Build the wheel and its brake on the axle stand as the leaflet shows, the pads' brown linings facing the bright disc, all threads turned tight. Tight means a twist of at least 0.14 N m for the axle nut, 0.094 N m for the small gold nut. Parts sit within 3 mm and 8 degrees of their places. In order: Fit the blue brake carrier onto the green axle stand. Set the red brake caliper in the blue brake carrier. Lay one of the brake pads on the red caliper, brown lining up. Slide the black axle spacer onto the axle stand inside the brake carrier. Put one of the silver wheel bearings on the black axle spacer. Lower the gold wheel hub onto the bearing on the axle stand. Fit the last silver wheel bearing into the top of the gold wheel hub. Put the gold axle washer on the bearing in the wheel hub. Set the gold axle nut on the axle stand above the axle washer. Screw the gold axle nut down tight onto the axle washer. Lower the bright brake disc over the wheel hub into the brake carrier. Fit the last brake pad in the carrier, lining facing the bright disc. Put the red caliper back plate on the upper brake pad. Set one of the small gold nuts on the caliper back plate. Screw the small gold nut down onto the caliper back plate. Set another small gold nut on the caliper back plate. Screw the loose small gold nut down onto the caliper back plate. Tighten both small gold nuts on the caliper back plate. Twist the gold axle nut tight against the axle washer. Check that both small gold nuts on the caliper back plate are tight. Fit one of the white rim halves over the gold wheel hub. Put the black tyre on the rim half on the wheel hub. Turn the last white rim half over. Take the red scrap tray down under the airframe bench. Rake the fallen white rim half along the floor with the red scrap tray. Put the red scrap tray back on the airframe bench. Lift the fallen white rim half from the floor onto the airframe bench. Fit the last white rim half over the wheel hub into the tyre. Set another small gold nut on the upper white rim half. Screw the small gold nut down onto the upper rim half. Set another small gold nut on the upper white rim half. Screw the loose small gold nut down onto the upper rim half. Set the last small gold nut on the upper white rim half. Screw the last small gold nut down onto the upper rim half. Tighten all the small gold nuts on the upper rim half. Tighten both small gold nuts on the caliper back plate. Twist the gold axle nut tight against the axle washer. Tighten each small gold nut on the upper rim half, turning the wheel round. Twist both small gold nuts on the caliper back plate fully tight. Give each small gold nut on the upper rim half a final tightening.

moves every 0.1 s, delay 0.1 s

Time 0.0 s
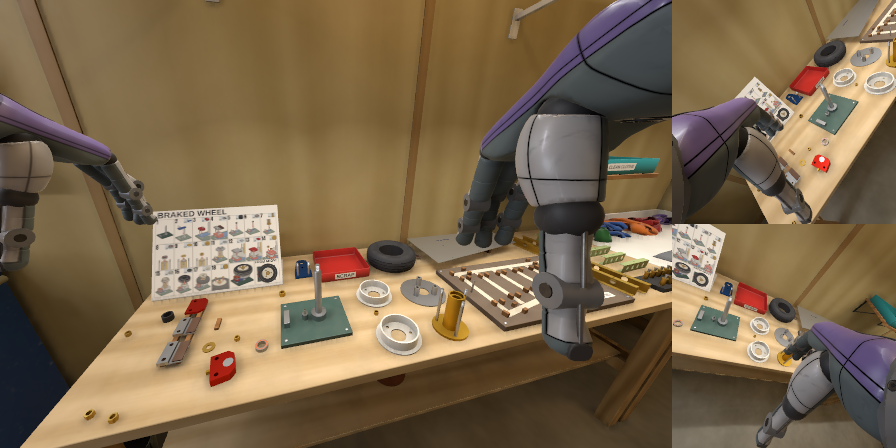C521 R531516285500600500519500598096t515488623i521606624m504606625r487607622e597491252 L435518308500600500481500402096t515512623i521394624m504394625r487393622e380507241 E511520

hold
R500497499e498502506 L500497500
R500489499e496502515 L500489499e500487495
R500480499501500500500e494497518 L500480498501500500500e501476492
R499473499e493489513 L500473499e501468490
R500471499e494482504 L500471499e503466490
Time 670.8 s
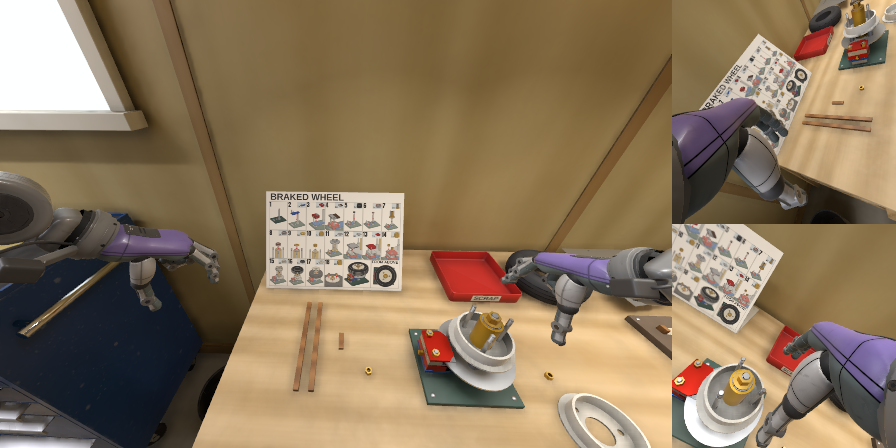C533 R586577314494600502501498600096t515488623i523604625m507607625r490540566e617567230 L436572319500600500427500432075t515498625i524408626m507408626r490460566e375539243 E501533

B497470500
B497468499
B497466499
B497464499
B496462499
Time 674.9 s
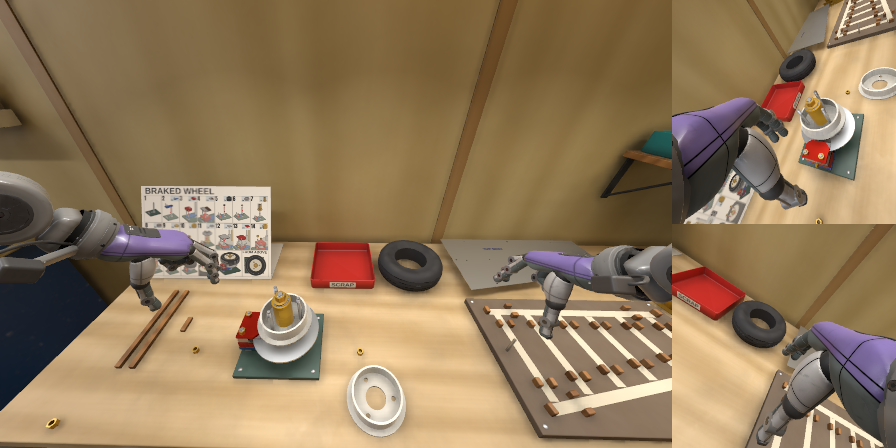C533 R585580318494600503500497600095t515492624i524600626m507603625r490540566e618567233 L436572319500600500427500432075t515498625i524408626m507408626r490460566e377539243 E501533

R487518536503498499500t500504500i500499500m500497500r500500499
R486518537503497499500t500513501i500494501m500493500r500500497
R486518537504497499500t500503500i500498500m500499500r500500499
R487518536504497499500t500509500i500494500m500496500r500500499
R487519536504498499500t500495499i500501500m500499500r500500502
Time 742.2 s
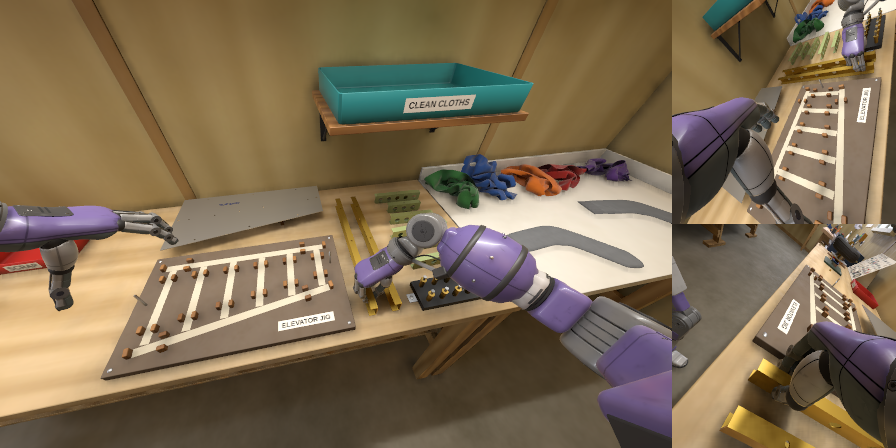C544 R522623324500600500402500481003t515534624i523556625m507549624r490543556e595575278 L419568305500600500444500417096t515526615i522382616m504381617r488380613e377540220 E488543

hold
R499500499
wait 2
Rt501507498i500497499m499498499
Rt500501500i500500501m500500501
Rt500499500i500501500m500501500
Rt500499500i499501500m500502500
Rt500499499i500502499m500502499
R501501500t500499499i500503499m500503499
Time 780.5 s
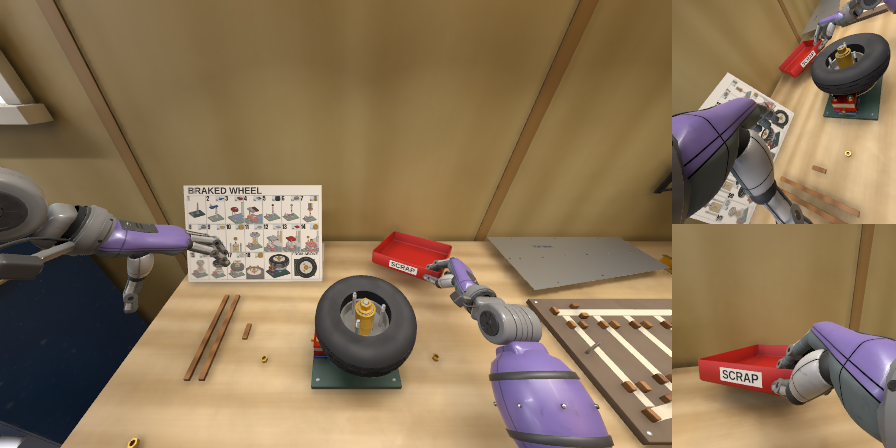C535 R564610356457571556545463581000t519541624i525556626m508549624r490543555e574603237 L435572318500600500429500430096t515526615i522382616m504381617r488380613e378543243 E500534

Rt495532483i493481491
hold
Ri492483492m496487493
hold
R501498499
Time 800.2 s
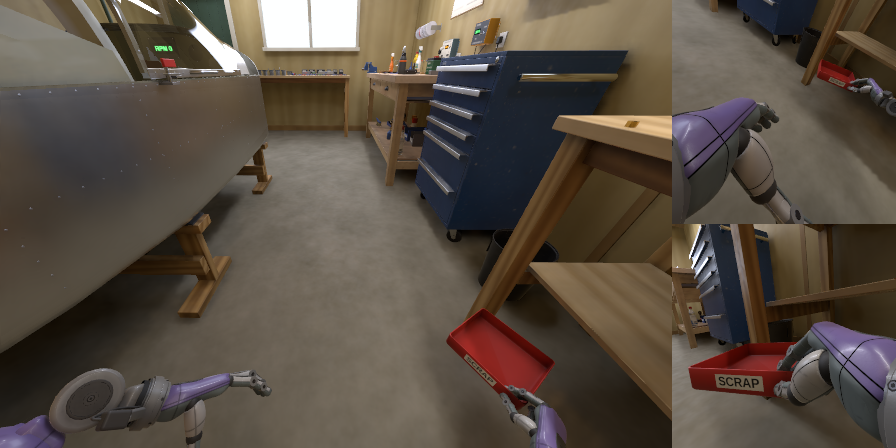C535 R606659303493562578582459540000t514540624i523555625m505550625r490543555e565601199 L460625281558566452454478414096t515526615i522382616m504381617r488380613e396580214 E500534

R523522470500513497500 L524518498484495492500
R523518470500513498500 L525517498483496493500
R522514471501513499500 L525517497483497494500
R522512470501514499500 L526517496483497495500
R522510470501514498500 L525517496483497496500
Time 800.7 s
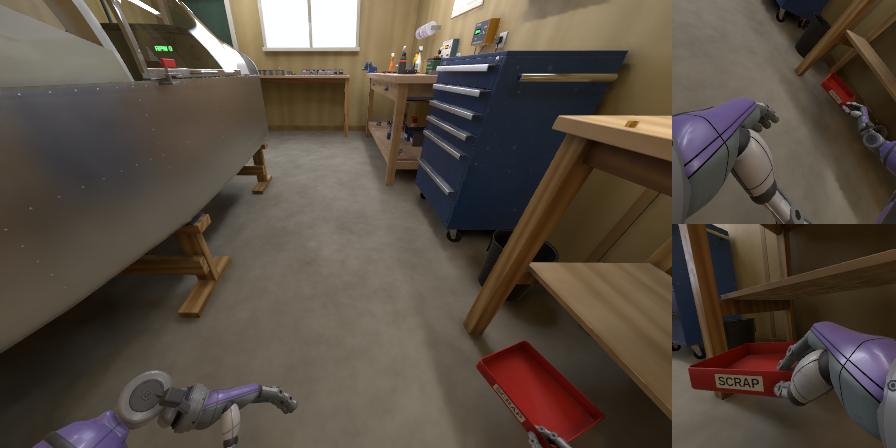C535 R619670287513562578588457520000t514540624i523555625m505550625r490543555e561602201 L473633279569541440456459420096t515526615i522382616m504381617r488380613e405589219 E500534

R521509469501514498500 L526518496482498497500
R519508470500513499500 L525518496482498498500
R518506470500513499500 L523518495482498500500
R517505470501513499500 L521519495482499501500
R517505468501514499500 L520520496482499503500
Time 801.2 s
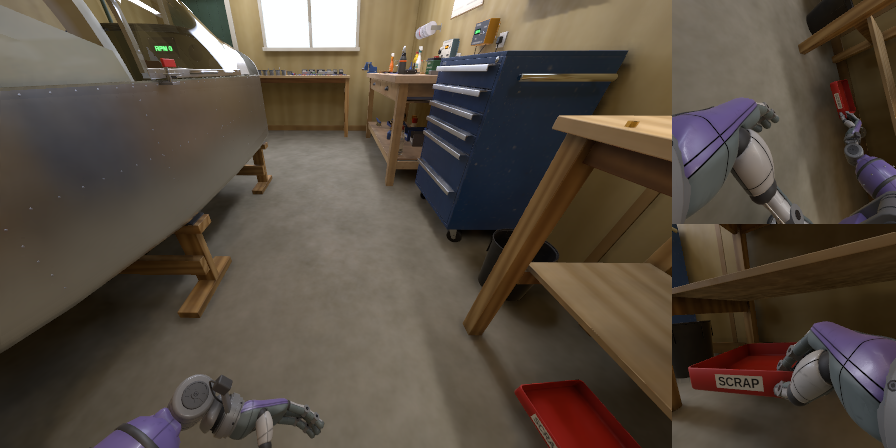C535 R630675271532561572590455498000t514540624i523555625m505550625r490543555e559603203 L486641276573517434456437436096t515526615i522382616m504381617r488380613e416595225 E500534

R516505468500513499500 L518520497482499505500
R515504468500513499500 L515520497483499506500
R513503469501513499500 L511520498485499507500
R513503468501514499500 L508520499486499508500
R512503468500514499500 L504518501488499508500
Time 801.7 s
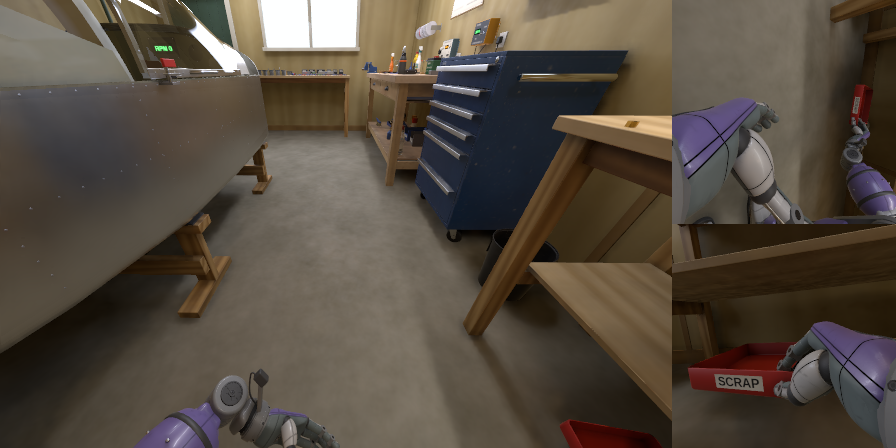C535 R639678254548561563586455477000t514540624i523555625m505550625r490543555e558603204 L495651274574501432463417458096t515526615i522382616m504381617r488380613e425598233 E500534

R512502468500514499500t500528487 L502515503490499508500
R510502468500513499500 L500512503493499507500
R509502467501513499500 L499510502495499506500
R508501467500513499500 L499506502497499504500
R507501469500513499500 L499504501499500503500
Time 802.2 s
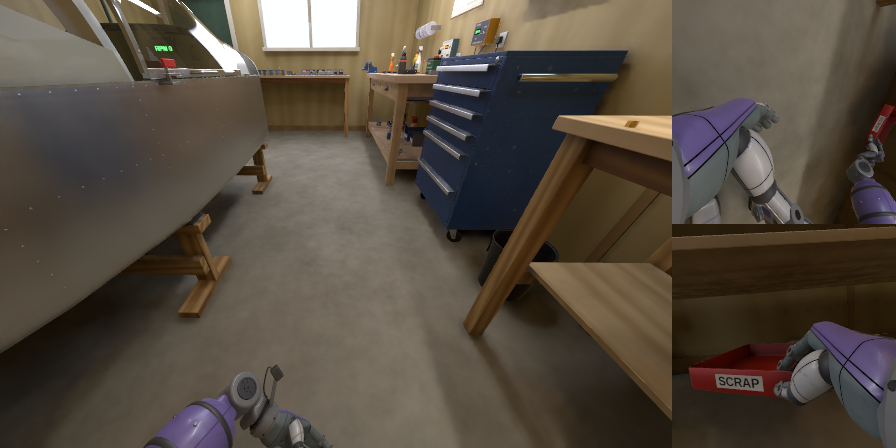C535 R645679236562560550578455457000t514540624i523555625m505550625r490543555e558603205 L496659275575499434475407473096t515526615i522382616m504381617r488380613e430598240 E500534

R505501471500513499500 L499502501
R504501472500512499500
R503501475500510500500
R502501479500508500500
R501501484500507500500
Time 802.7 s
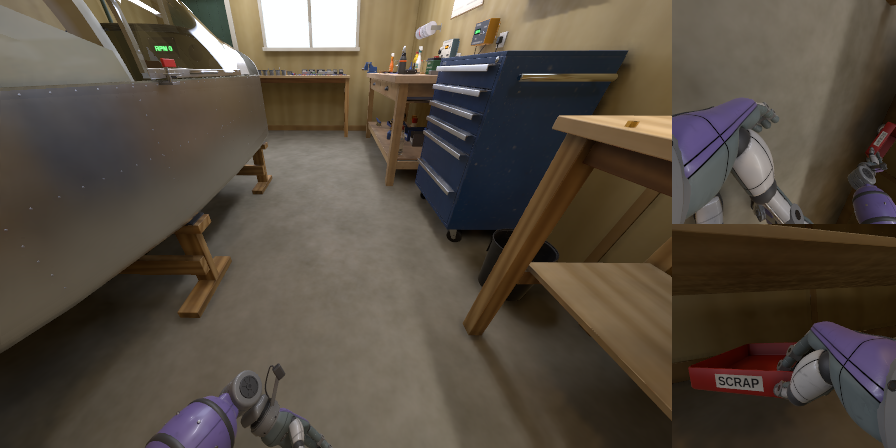C535 R648680221571560536567455441000t514540624i523555625m505550625r490543555e558604206 L496660276575501434478406473096t515526615i522382616m504381617r488380613e431598240 E500534

R500500488500506499500
R500500492500504499500
R500500495500502499500
R500499497500501499500 L500500500499500500500
R500499499
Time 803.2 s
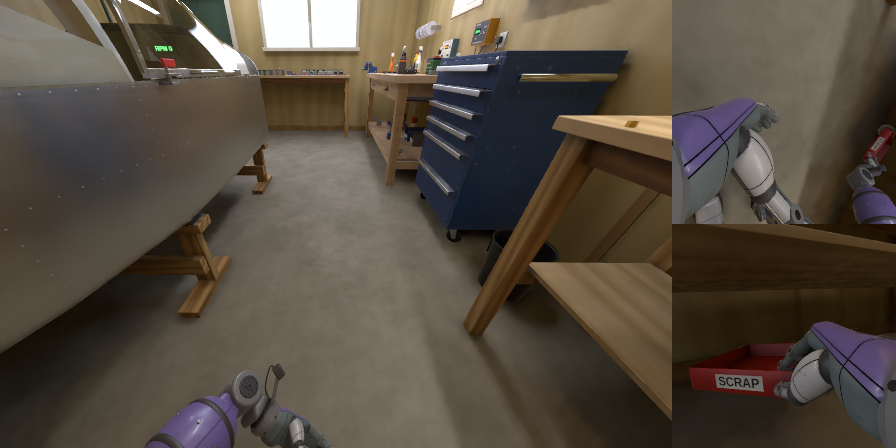C535 R648681214574560529562455436000t514540624i523555625m505550625r490543555e558604207 L496660276575501434478406473096t515526615i522382616m504381617r488380613e431598240 E500534

hold
hold
L500500500 E499500
E485500
R500499500499500499500 E459498
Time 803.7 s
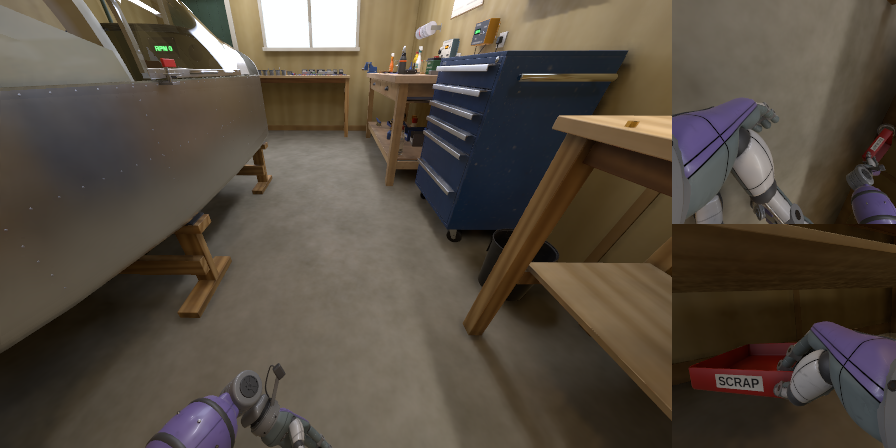C535 R648681214574560529562455435000t514540624i523555625m505550625r490543555e559604207 L496660276575500434478406474096t515526615i522382616m504381617r488380613e431598241 E500534

E425497
R500499500500500499500 E392495
E366495
E351494
E347494
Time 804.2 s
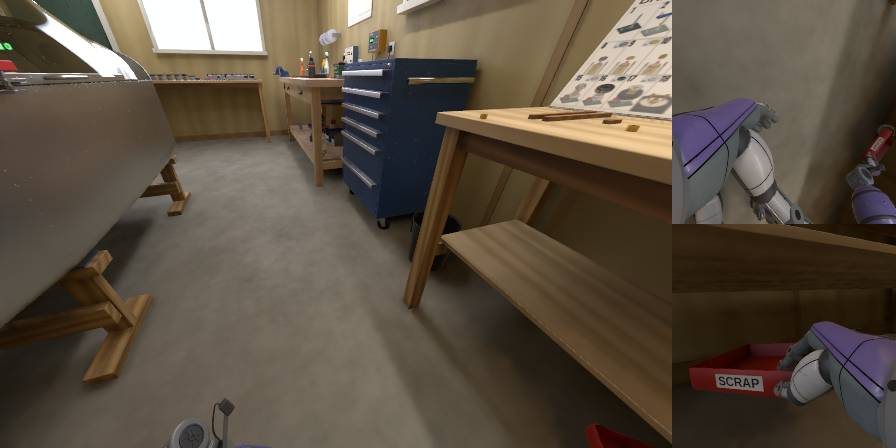C534 R643681271558560555582455464000t514540624i523555625m505550625r490543555e563604231 L478660270594500467489406468096t515526615i522382616m504381617r488380613e432599213 E478533

E357494
E377495
E407496
E444497
hold
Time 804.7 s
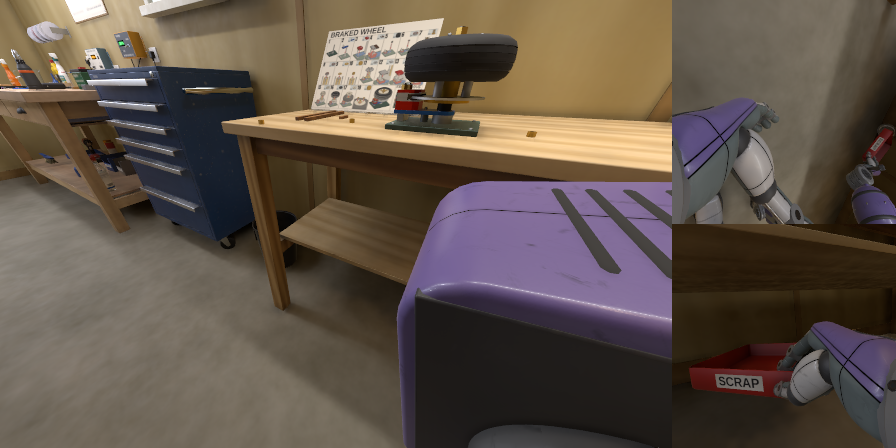C532 R581682353508560579585455526000t514540624i523555625m505550625r490543555e547604270 L457661245593500537513406468096t515526615i522382616m504381617r488380613e459599171 E437532

hold
hold
hold
hold
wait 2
Le507503504
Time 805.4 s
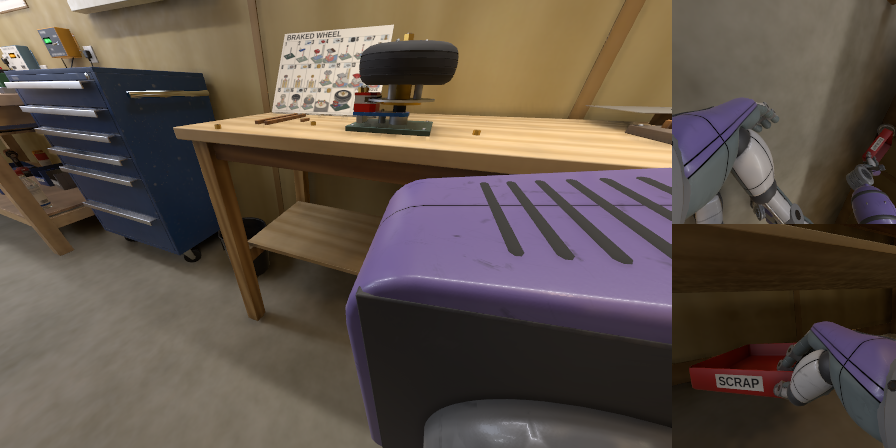C532 R569682360500560580582455534000t514540624i523555625m505550625r490543555e543605274 L456661241589500546516406470096t515526615i522382616m504381617r488380613e465599167 E431531

Le513506509
Le515507512
Le515507514
Le515506516
Le513505516
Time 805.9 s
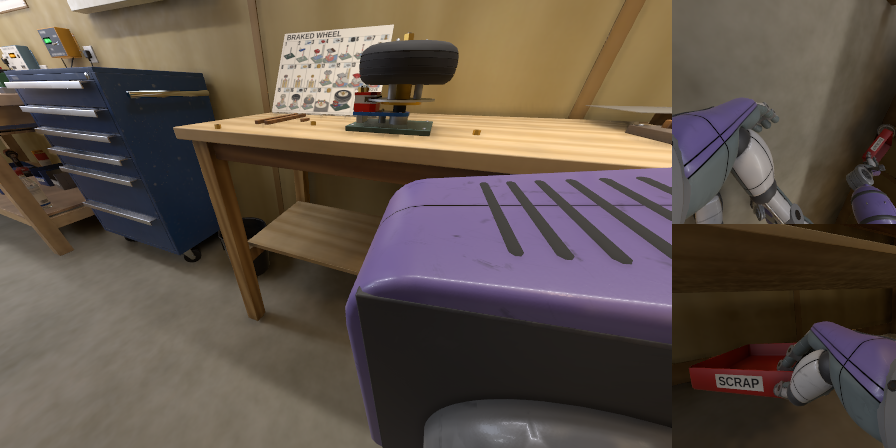C532 R569682360500560580582455534000t514540624i523555625m505550625r490543555e543605274 L456661240589500546516406470096t515526615i522382616m504381617r488380613e471602172 E431531

hold
hold
hold
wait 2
B500496500
B500490500
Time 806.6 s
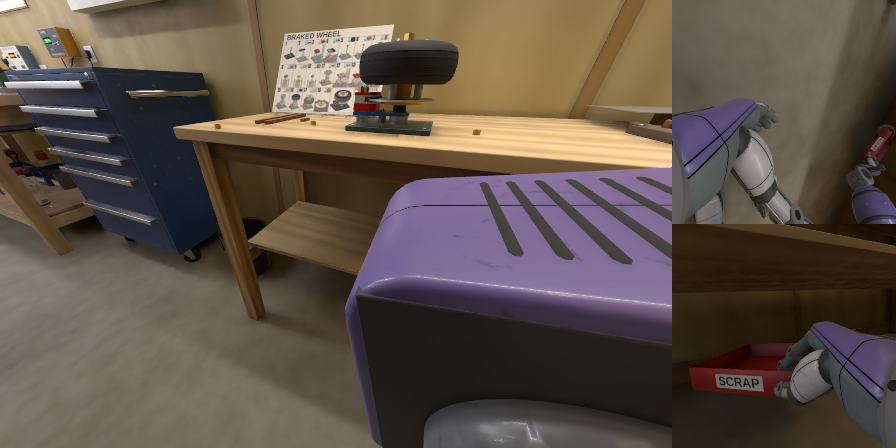C532 R569682360500560580582455534000t514540624i523555625m505550625r490543555e543605274 L456661241589500546516406470096t515526615i522382616m504381617r488380613e474603176 E431531

B499483500
B499477500
B499473500
B498469500
B498466500
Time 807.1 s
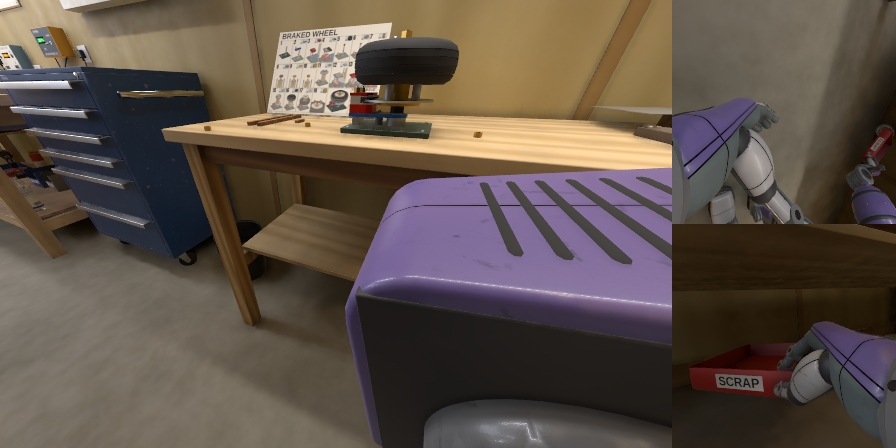C532 R569682360500560580582455534000t514540624i523555625m505550625r490543555e543605274 L456661241589500546516406470096t515526615i522382616m504381617r488380613e474603176 E431531

B498464500
B499463500
B498462500
B498465500
B498468500
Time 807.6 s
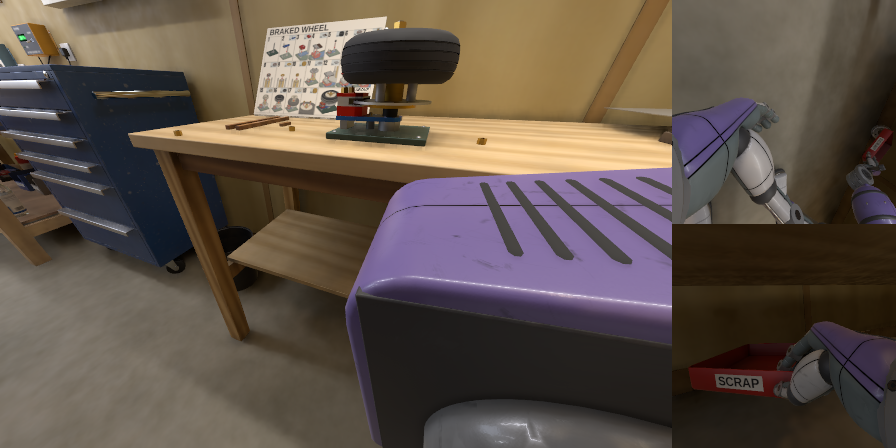C532 R569682360500560580582455534000t514540624i523555625m505550625r490543555e543605274 L456661240589500546516406470096t515526615i522382616m504381617r488380613e474603176 E431531

B499470500
B499475499
B499479500
B499485500
B500491500
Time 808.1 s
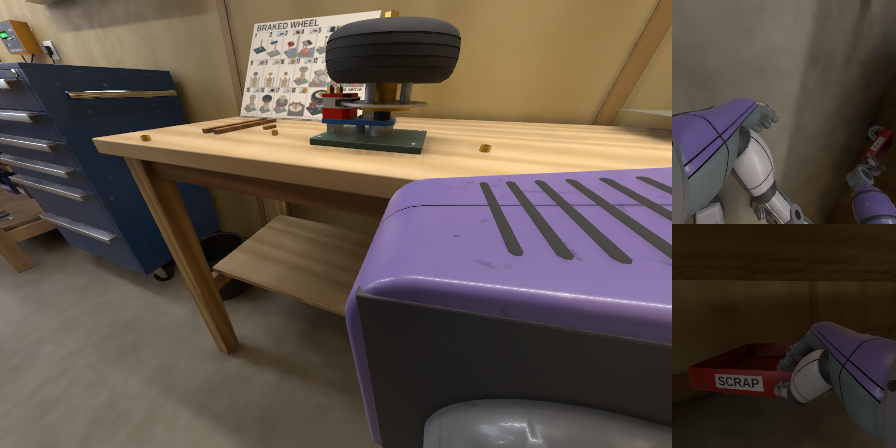C532 R569682360500560580582455534000t514540624i523555625m505550625r490543555e543605274 L456661240589500546516406470096t515526615i522382616m504381617r488380613e474603176 E431531

hold
hold
hold
hold
hold
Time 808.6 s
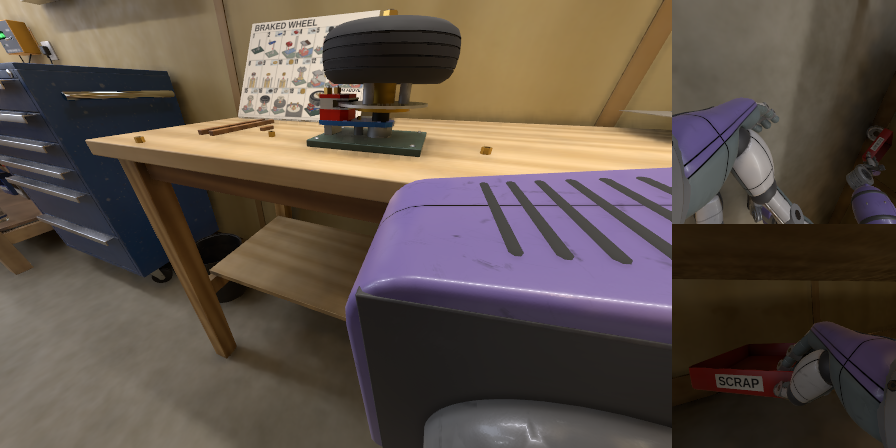C532 R569682360500560580582455534000t514540624i523555625m505550625r490543555e543605274 L456661241589500546516406470096t515526615i522382616m504381617r488380613e474603176 E431531

L504500512e497499502
L508500525e497500507
L511500533e500500515
L512500535
L512500538
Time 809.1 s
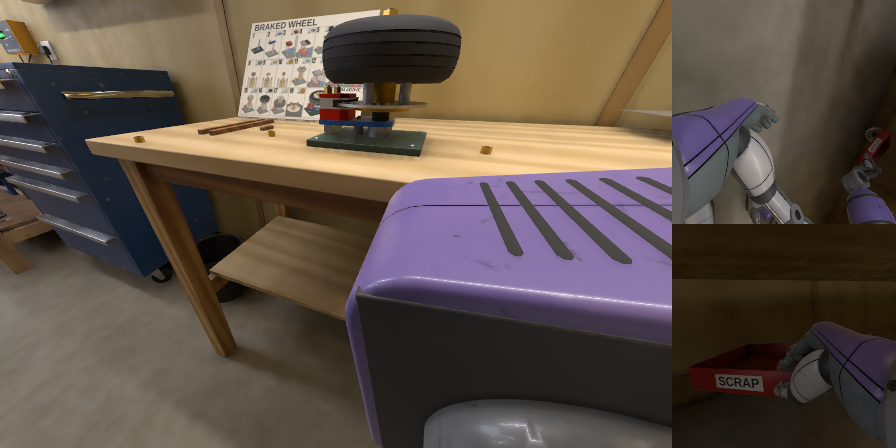C532 R569682360500560580582455534000t514540624i523555625m505550625r490543555e543605274 L459661249589500545516406470096t515526615i522382616m504381617r488380613e473603179 E431531

L512500538
L513500538
L512500537
L511500534e497496521
L509500529e495496516
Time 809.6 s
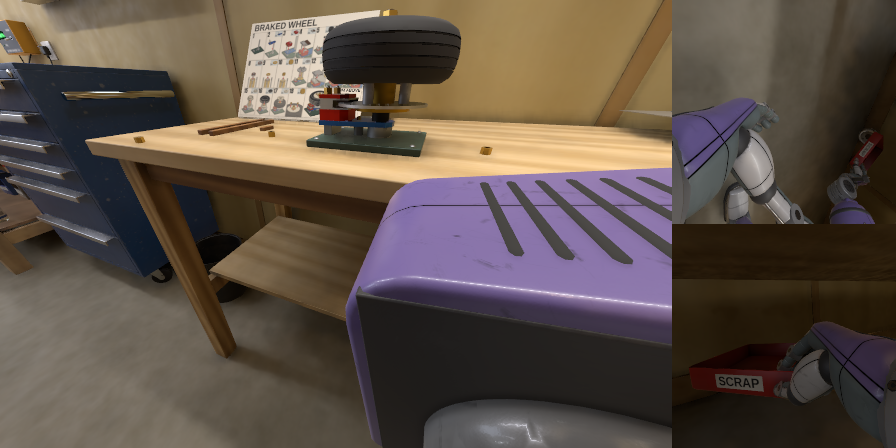C532 R569682360500560580582455534000t514540624i523555625m505550625r490543555e543605274 L465661268589500545516406470096t515526615i522382616m504381617r488380613e474602192 E431531

L505500516e496497508
L502500505
hold
L500500500
hold
B500495500
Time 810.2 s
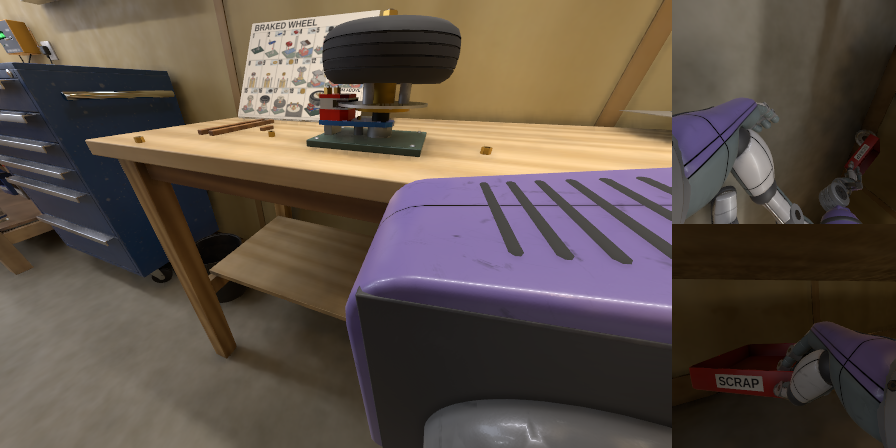C532 R569682360500560580582455534000t514540624i523555625m505550625r490543555e543605274 L468661276589500546516406470096t515526615i522382616m504381617r488380613e472601197 E431531

B500487500
B500479500
B500477500
B500480499
B500489499
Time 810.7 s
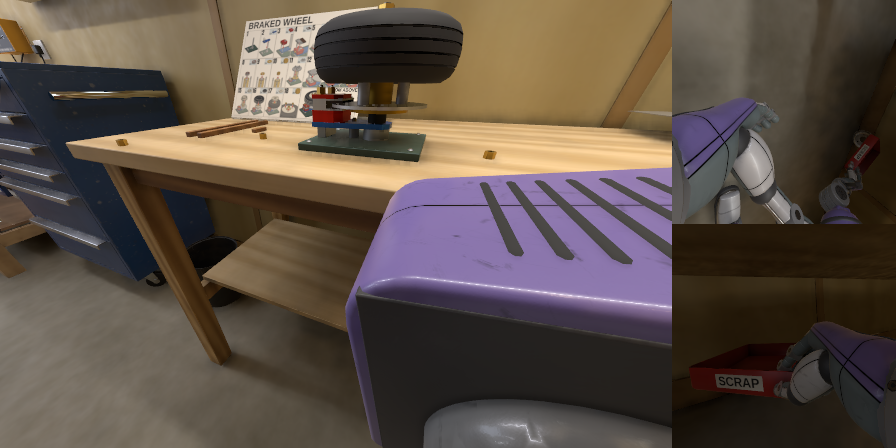C532 R569682360500560580582455534000t514540624i523555625m505550625r490543555e542605273 L468661276589500546516406470096t515526615i522382616m504381617r488380613e472601195 E431531

hold
hold
hold
hold
hold
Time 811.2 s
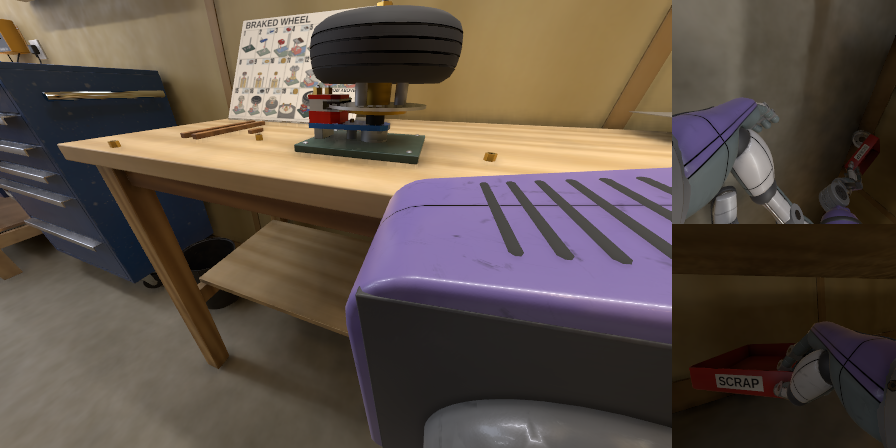C532 R569682360500560580582455534000t514540624i523555625m505550625r490543555e543605274 L468661276589500546516406470096t515526615i522382616m504381617r488380613e472601197 E431531

hold
Re495501500
Re491502499
Re489502500
hold
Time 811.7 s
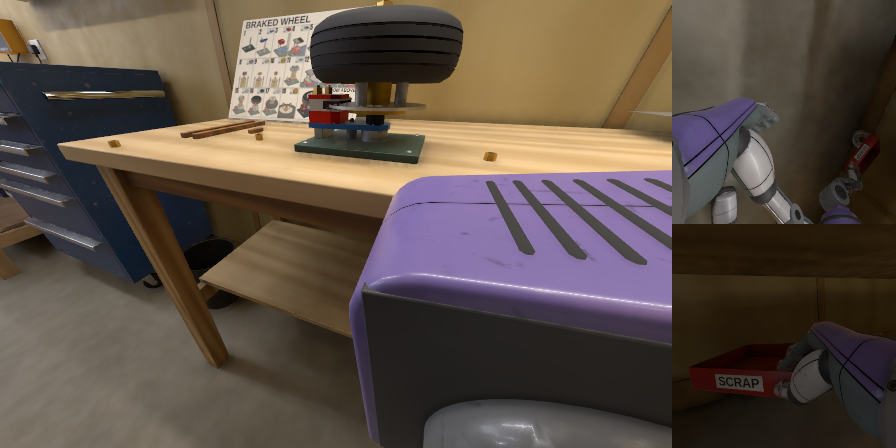C532 R569682360500560580582455534000t514540624i523555625m505550625r490543555e541605274 L468661276589500546516406470096t515526615i522382616m504381617r488380613e472601197 E431531

Re490501502
hold
hold
hold
R499498505
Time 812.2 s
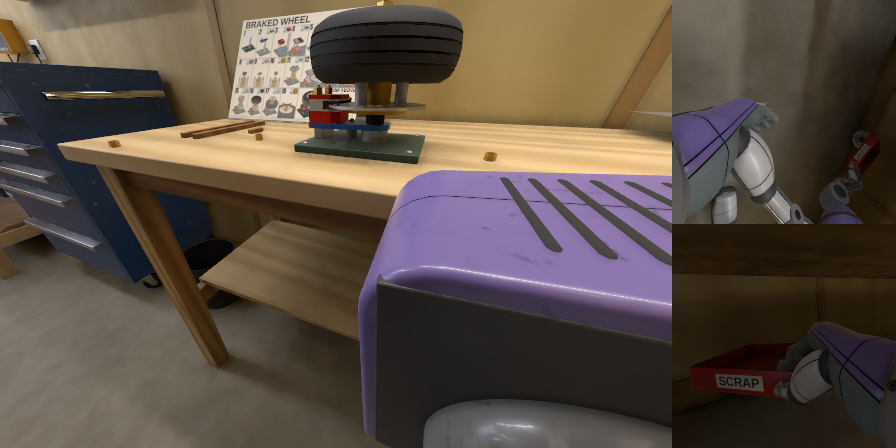C532 R569682360500560580582455534000t514540624i523555625m505550625r490543555e537605274 L468661276589500546516406470096t515526615i522382616m504381617r488380613e472601197 E431531

R499497511
R499497514
R500497512500500499500
R500498510499500500500
R502498511m500488494
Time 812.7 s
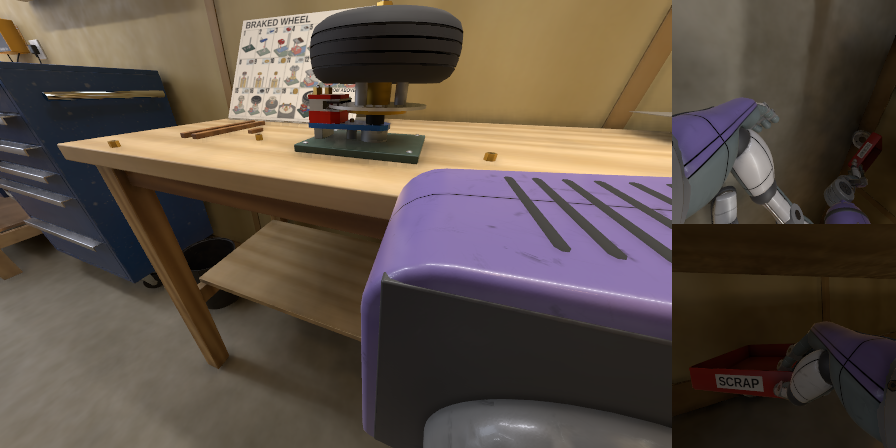C532 R568681365500561579582455534000t514540624i523555625m505550625r490543555e537605278 L468661276589500546516406470096t515526615i522382616m504381617r488380613e472601197 E431531

R502500510
R503500508499500500500
R502502506498500500500
R502504504498500501500
R501505503497500501500
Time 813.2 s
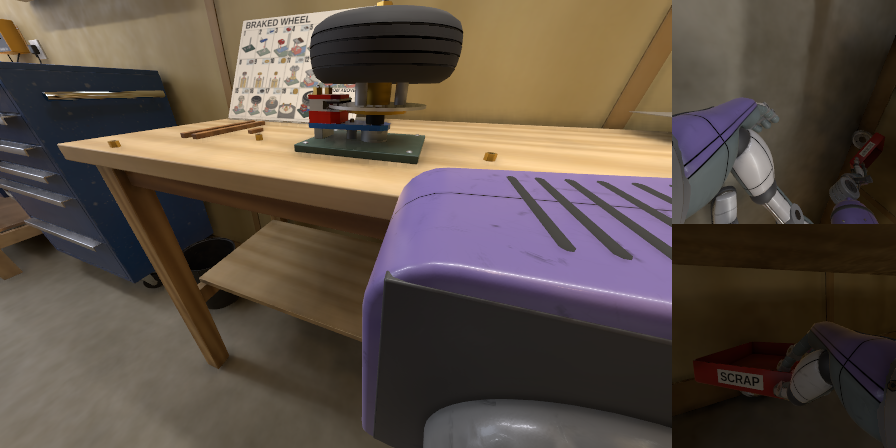C532 R570682370500563578583457535000t514539624i523555625m503548625r490543555e538604283 L468661276589500546516406470096t515526615i522382616m504381617r488380613e472601197 E431531

R501504502497500501500
R500503501
hold
hold
hold
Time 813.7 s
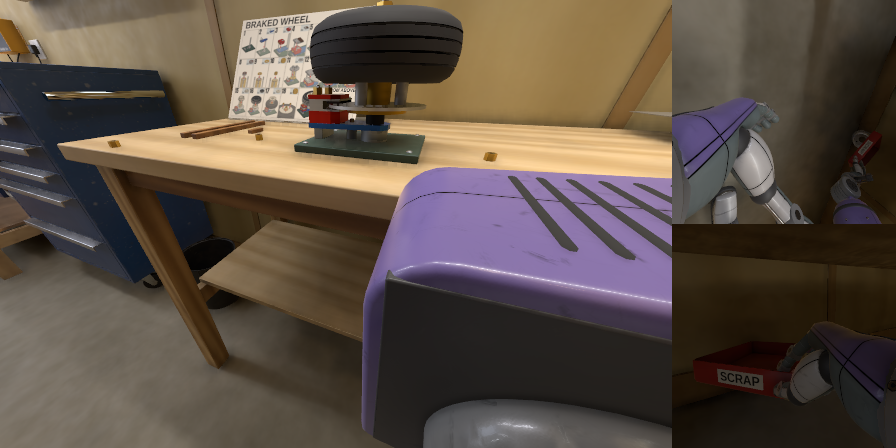C532 R570684370499566575584459537000t514539624i523555625m503548625r490543555e539604285 L468661276589500546516406470096t515526615i522382616m504381617r488380613e472601197 E431531

R499500496
R497501492t499530486m502489493
R497501490
R496501491
R496501491
R496501491
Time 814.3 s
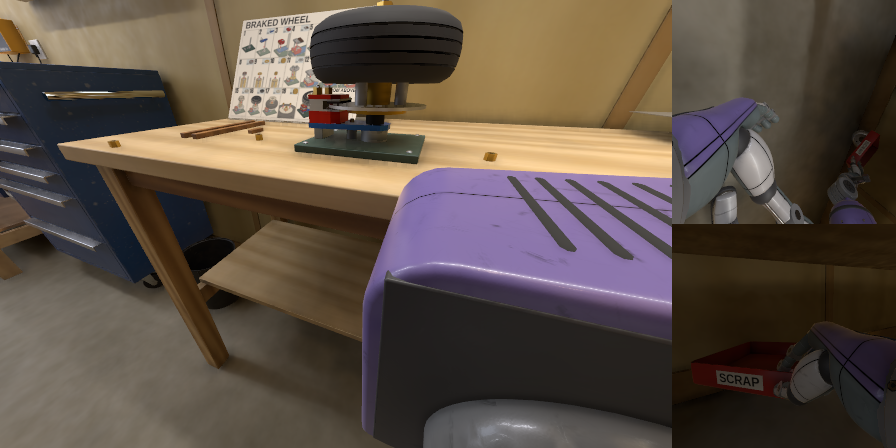C532 R569685367499566575583459537000t514539624i523555625m504549625r490543555e538604282 L468661276589500546516406470096t515526615i522382616m504381617r488380613e472601197 E431531

R496502489
R496500488502500499500
R494496483504500498500
R492491479506500497500
R490489476508499497500
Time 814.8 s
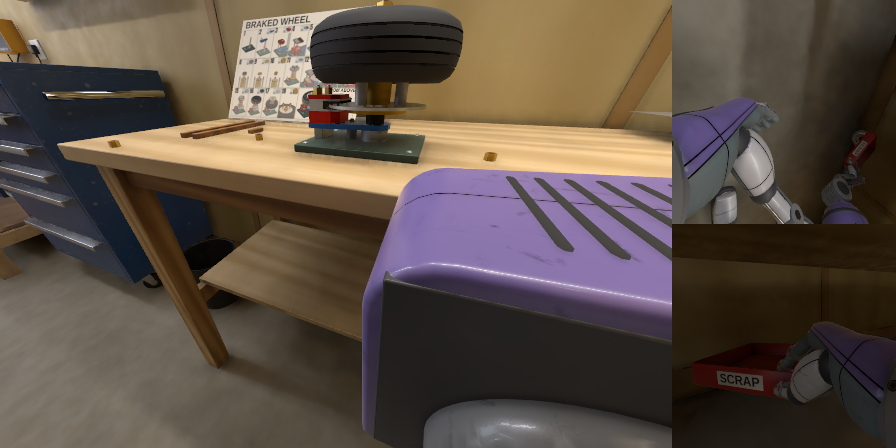C532 R566685361499564577583458536000t514539624i523555625m504549625r490543555e536605276 L468661276589500546516406470096t515526615i522382616m504381617r488380613e472601197 E431531

R491489477508499497500
R495493486505500498500
R498497495
hold
hold
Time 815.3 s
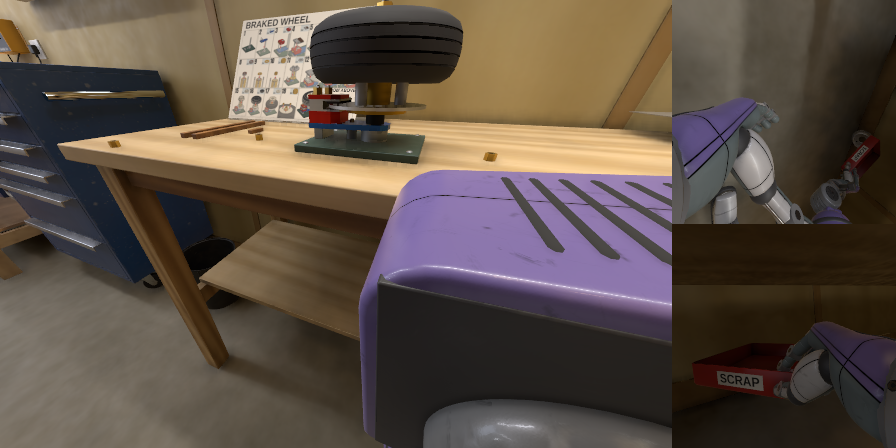C532 R563681353501558582581452533000t514539624i523555625m504549625r490543555e534606266 L468661276589500546516406470096t515526615i522382616m504381617r488380613e472601197 E431531

hold
R499507499497499500500
R498514498493499500500
R498518497491499500500e505500506
R499519498491499501500e507499508
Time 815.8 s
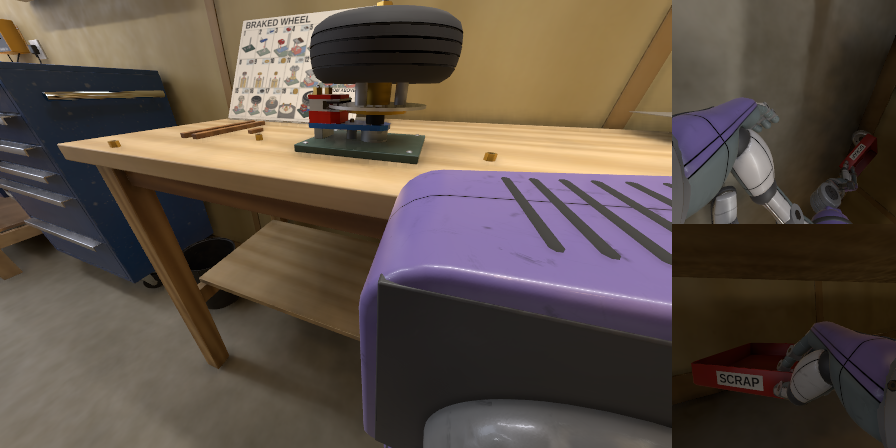C532 R562684352500562579581454536000t514539624i523555625m504549625r490543555e534606267 L468661276589500546516406470096t515526615i522382616m504381617r488380613e472601197 E431531

R500518500491499501500e508499511
R500517502492499501500e506499513
R502514504494499501500e505498516
R502513504494500502500e503499516
R501507503
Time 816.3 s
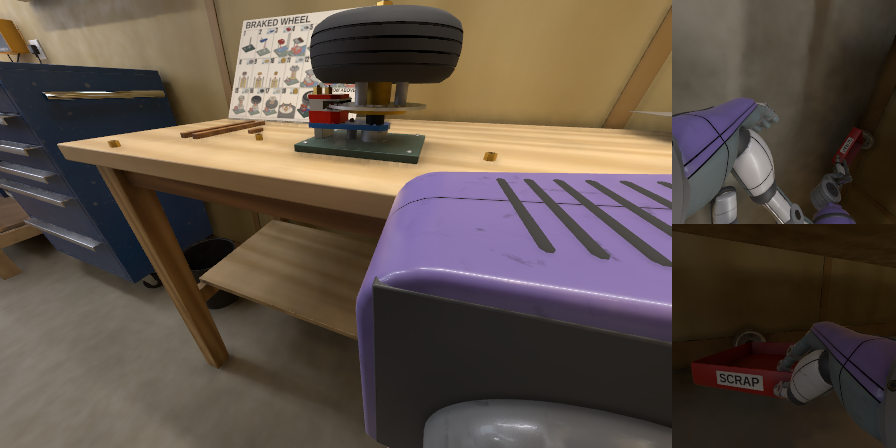C532 R562694352497573568582462544000t514539624i523555625m504549625r490543555e537605274 L468661276589500546516406470096t515526615i522382616m504381617r488380613e472601197 E431531

R500502501
hold
hold
R502489502504500498500
R503479504508500497500
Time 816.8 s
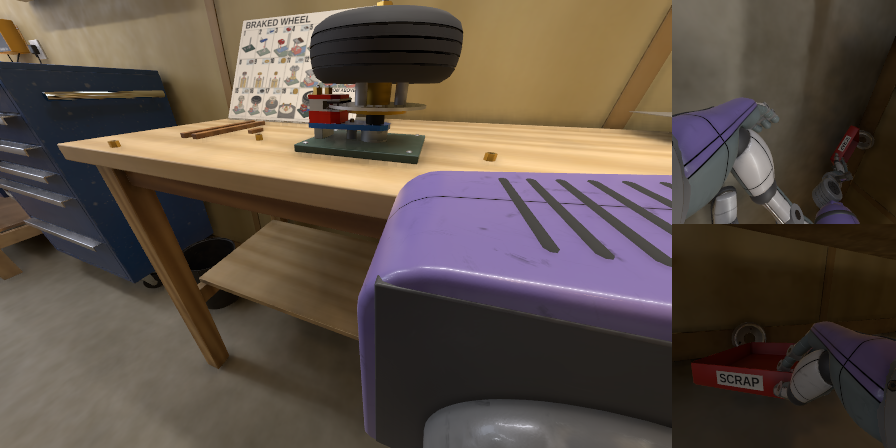C532 R563696353497575566582465544000t514539624i523555625m504549625r490543555e537605277 L468661276589500546516406470096t515526615i522382616m504381617r488380613e472601197 E431531

R505473505510500495500t498530485i496477487
R504474505510499494500e505500486
R504478505507498490500e507498492
R503484503503498487500e507498496
R503488502500497485500e506499497
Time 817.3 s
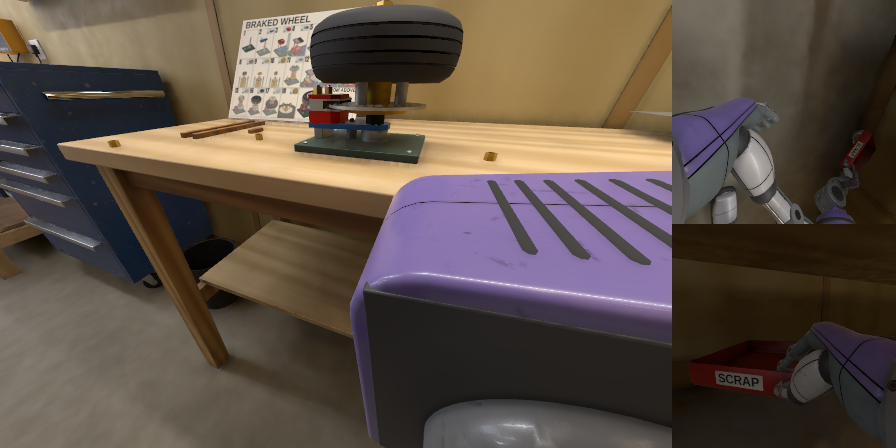C532 R565684356502566575578451540000t514539624i523554625m504549626r490543555e539605269 L468661276589500546516406470096t515526615i522382616m504381617r488380613e472601197 E431531

R502491502498497484500e506499498
R502494501497497484500e506498500
R502495501496497484500e506499501
R502496500496497484500e505498501
R502497500496497485500e504498501
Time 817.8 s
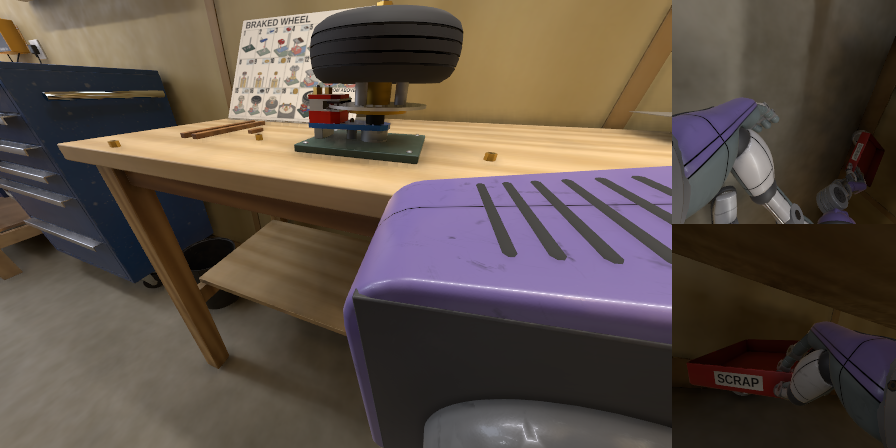C532 R567680356517567572559435547000t514539624i523554625m504549626r490543555e542605268 L468661276589500546516406470096t515526615i522382616m504381617r488380613e472601197 E431531

R501497500496498485500
R501497500496498485500i496478488m501487491
R501498500496497485500
R502498500496497485500
R501497500496497485500i496479489m499487492
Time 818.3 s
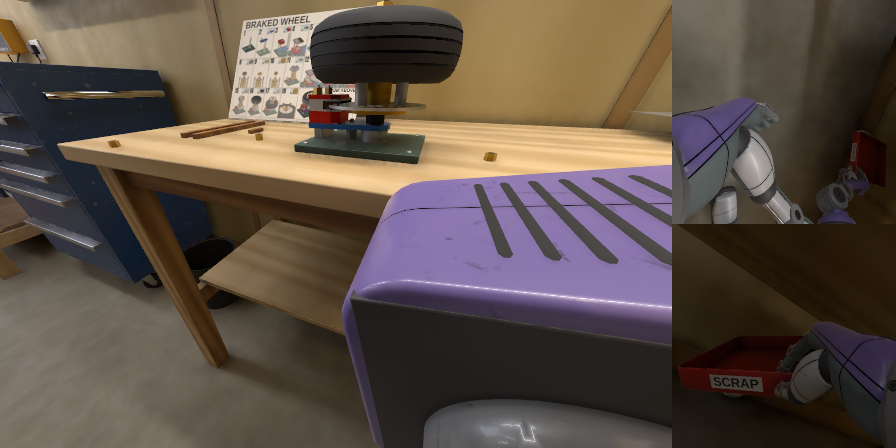C532 R568679356532567567538426556000t513539624i523553624m505551626r490543555e543605269 L468661276589500546516406470096t515526615i522382616m504381617r488380613e472601197 E431531

R501497500495498485500
R501497500495498485500
R500497500495497486500t504529487i497483491
R500497500495497486500t512527488i497487493m495481490
R500497500495498485500t519527487i500501502m495481489
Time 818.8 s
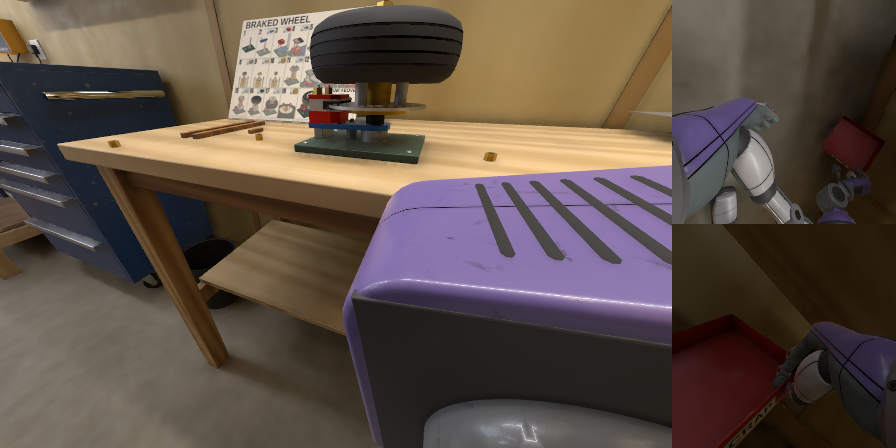C532 R569678356547563562515425564000t500547619i520537617m509552626r490543555e542605269 L468661276589500546516406470096t515526615i522382616m504381617r488380613e472601197 E431531

R500498500495498485500
R500498500495498485500m496480488
R501498500495498485500i500499500
R501498499495498485500
R501498499495498485500
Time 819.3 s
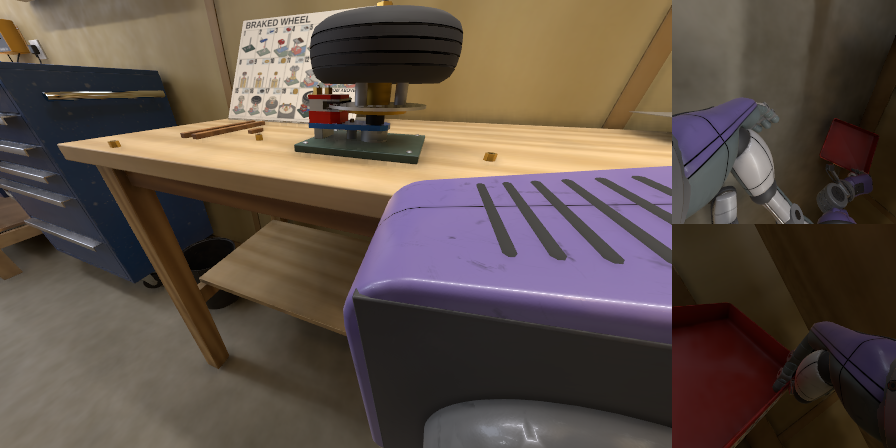C532 R570676356560554559493430571000t499550618i520538619m508553627r490543555e542605269 L468661276589500546516406470096t515526615i522382616m504381617r488380613e472601197 E431531

R501498500494498485500
R501498500494498485500
R501498500494498484500t520526487m496478487
R501499499494498484500
R500498500494498485500
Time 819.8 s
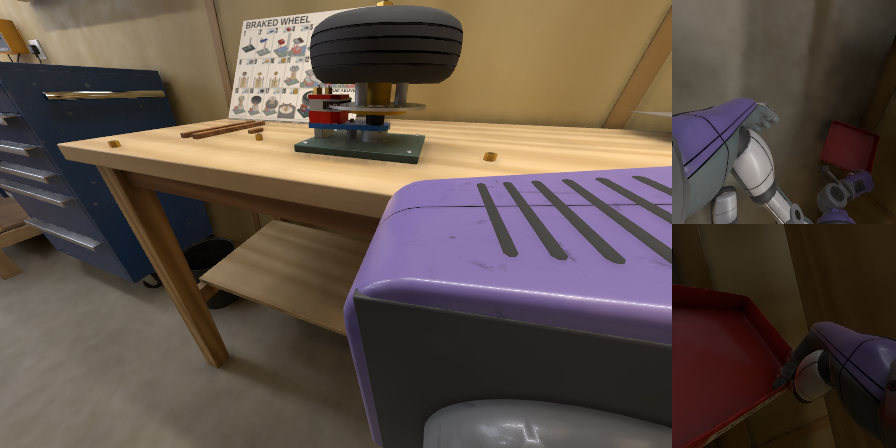C532 R571675356571543557473443577000t498549619i520539620m508553627r490543555e542605269 L468661276589500546516406470096t515526615i522382616m504381617r488380613e472601197 E431531

R499498500494498484500i499496498
R499498500494498484500
R500499501493498484500
R500499501494498485500
R499499500494498485500
